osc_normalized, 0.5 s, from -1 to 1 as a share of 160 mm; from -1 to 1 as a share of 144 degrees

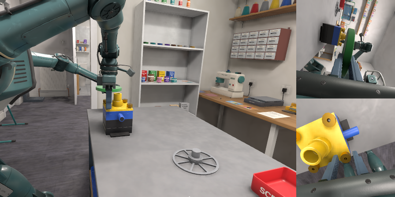R 411 -27 128, -1 0 -100, -28 -96 1, 35. L 505 303 140, -15 -99 1, 1 1 100, 16. Base. Camera 203 -714 323, 48 85 -22, 88 -48 6

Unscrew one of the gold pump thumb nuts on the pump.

[-0.001, 0.000, 0.000, 0.001, 0.000, -0.178, 1.00, 0.000, 0.000, 0.000, 0.000, 0.000, 0.000, 0.76, 0.000, 0.000, 0.000]
